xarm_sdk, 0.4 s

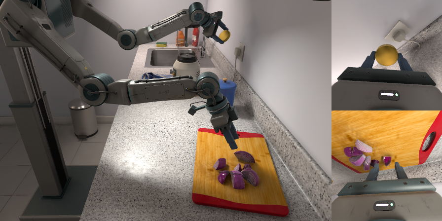R 813 -474 77, 46 -18 -87, 35 94 0, 46. L 900 145 288, 75 33 -57, -35 -53 -77, 63. Camera 576 -1075 529, 2 87 -49, 100 -2 0
right.set_servo_cartesian([812.9, -473.9, 77.1, -179.7, 29.8, 159.7])
right.set_gripper_position(357)
left.set_servo_cartesian([900.4, 145.3, 288.4, -126.4, -16.7, -54.4])
left.set_gripper_position(488)

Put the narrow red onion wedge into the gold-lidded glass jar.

right.set_servo_cartesian([826.3, -478.6, 70.3, -179.7, 29.8, 159.4])
right.set_gripper_position(334)
left.set_servo_cartesian([900.4, 145.2, 288.5, -126.5, -16.8, -54.4])
left.set_gripper_position(412)
